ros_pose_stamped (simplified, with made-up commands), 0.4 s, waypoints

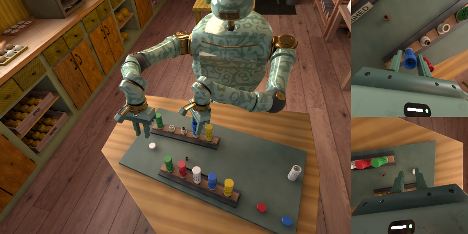R 668 -244 178, 17 -1 -99, -7 -100 0, 28. L 532 -73 92, 11 -15 -98, -79 -61 0, 39. Base. Camera 1092 89 808, -62 -27 -74, -29 95 -11
right_pose: {position: {x: 0.6682, y: -0.2439, z: 0.1775}, orientation: {x: 0.996, y: -0.033, z: 0.086, w: 0.002}}
right_gripper: {position: 0.0282}
left_pose: {position: {x: 0.5317, y: -0.0728, z: 0.0916}, orientation: {x: 0.893, y: -0.441, z: 0.082, w: 0.042}}
left_gripper: {position: 0.0391}
base: {forward: 0.0000, left: 0.0000, turn_left: 0.000}

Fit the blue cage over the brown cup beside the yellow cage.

right_pose: {position: {x: 0.6679, y: -0.2439, z: 0.1776}, orientation: {x: 0.996, y: -0.033, z: 0.086, w: 0.002}}
left_pose: {position: {x: 0.5354, y: -0.0779, z: 0.1417}, orientation: {x: 0.893, y: -0.441, z: 0.082, w: 0.042}}
base: {forward: 0.0000, left: -0.0001, turn_left: 0.000}
